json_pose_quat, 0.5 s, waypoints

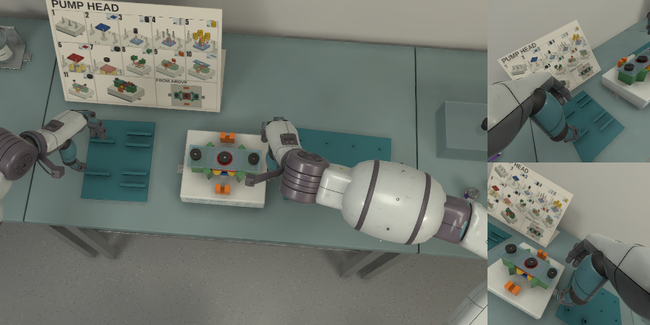R 692 -16 178, 0 13 -99, 100 9 1, 70, tips 21 13 153, 33 103 154, 9 103 154. L 680 412 155, -5 -20 -98, -97 24 0, 66, tips 21 -14 154, 34 -101 155, 9 -101 155. Base. Camera 250 21 1437, 32 2 -95, 8 -100 1
{"right": {"position": [0.692, -0.016, 0.178], "rotation": [0.044, -0.673, -0.737, -0.045], "gripper": 0.070, "thumb": [0.021, 0.013, 0.153], "index": [0.033, 0.103, 0.154], "middle": [0.009, 0.103, 0.154]}, "left": {"position": [0.680, 0.412, 0.155], "rotation": [0.084, 0.612, -0.784, 0.064], "gripper": 0.066, "thumb": [0.021, -0.014, 0.154], "index": [0.034, -0.101, 0.155], "middle": [0.009, -0.101, 0.155]}, "base": [0.000, 0.000, 0.000]}

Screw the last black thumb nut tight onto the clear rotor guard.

{"right": {"position": [0.688, -0.141, 0.170], "rotation": [0.082, -0.615, -0.782, -0.065], "thumb": [0.021, 0.012, 0.153], "index": [0.034, 0.103, 0.154], "middle": [0.009, 0.103, 0.155]}, "left": {"position": [0.680, 0.411, 0.155], "rotation": [0.084, 0.612, -0.784, 0.062], "index": [0.034, -0.102, 0.155]}}
